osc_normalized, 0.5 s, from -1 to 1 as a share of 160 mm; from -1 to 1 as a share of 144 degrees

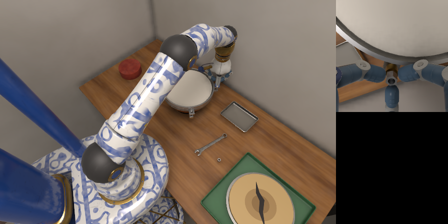R 572 304 896, -1 0 -100, 52 85 0, 19, tips 0 -17 132, 15 8 133, -15 9 132. Base. Camera 191 -252 1642, 13 54 -83, 94 -33 -7

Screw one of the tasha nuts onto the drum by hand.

[0.008, 0.000, 0.002, 0.007, -0.003, 0.445, 0.74, 0.000, 0.000, 0.000, 0.000, 0.000, 0.000, 0.000, 0.000, 0.000, 0.000, 0.000, 0.000]
